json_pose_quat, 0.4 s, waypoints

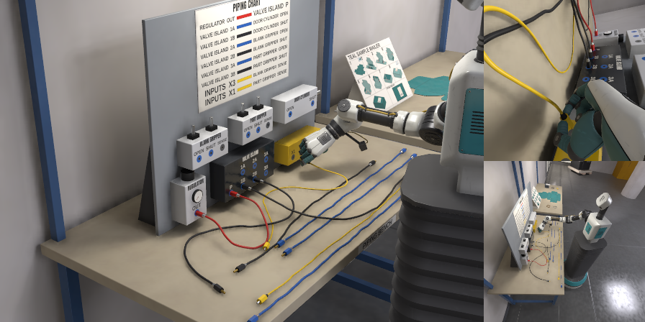R 533 -460 45, 61 -18 -77, 29 96 0, 2, tips 18 34 106, 19 58 108, 6 45 61, -10 43 55, -22 42 50. Base. Camera 10 1554 963, 32 -86 -40, -94 -35 -1
{"arm": {"position": [0.533, -0.460, 0.045], "rotation": [0.333, 0.139, 0.931, -0.048], "gripper": 0.002, "thumb": [0.018, 0.034, 0.106], "index": [0.019, 0.058, 0.108], "middle": [0.006, 0.045, 0.061], "ring": [-0.010, 0.043, 0.055], "little": [-0.022, 0.042, 0.050]}, "base": [0.000, 0.000, 0.000]}

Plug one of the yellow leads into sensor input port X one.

{"arm": {"position": [0.549, -0.464, 0.040], "rotation": [0.333, 0.140, 0.931, -0.050], "gripper": 0.000, "thumb": [0.019, 0.041, 0.103], "index": [0.020, 0.050, 0.103], "middle": [0.006, 0.045, 0.063], "little": [-0.022, 0.041, 0.050]}}
